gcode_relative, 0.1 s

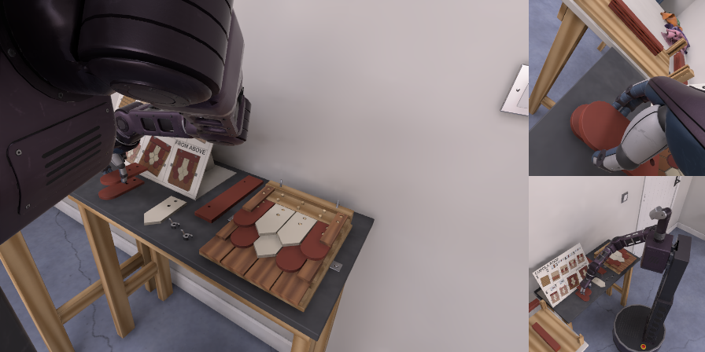R 457 201 62, 0 0 -100, 38 93 0, 51, tips 12 8 105, 20 71 105, 5 71 105, -8 33 49, -18 33 44. Base. Camera -153 -272 475, 86 11 -50, 16 -98 6

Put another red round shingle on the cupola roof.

G91 G1 X-5.6 Y-20.1 Z7.7 A0.0 B0.4 C-0.1 S36.0
